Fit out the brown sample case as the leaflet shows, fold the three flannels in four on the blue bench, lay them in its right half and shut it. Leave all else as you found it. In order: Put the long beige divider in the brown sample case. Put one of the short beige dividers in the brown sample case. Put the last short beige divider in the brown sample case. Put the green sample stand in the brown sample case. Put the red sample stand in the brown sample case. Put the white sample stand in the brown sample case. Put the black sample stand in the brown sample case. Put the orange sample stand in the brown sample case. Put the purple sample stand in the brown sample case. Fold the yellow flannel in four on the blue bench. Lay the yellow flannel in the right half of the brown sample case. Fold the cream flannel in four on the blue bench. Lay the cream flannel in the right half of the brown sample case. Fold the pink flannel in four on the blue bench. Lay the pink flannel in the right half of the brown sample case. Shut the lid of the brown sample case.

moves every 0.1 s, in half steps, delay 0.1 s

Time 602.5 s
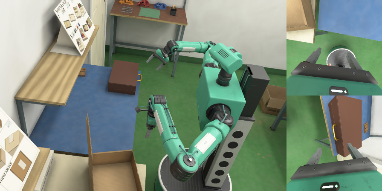C538 R554772693442581493418443504087e667744739 L543775524489599501505500600088e578734436

L464522487491490500500
L457528483488488501500
L456532481487486500500
L457534479487484500500
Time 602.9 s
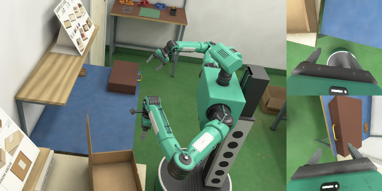C538 R554772693442581493418443504087e667744739 L535780521490599491497508600088e573736440

L456534481487484500500
L459536480487484500500e478506520
Re496504500 L460540481488486501500e482506517
L465540481488488501500
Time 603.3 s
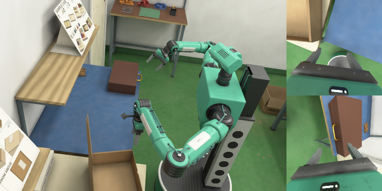C538 R554772693442581493418443504087e667744739 L525788517493598481485518597088e569738444

L469538481491490500500
L475532484494492499500
L483528486496494500500
L489518492496496500500
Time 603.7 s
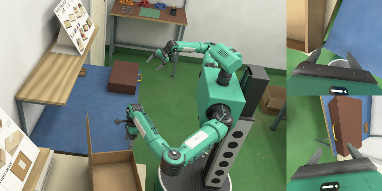C538 R554772693442581493418443504087e667745739 L519796513495596474478524595088e567741446

hold
hold
L501498498
hold
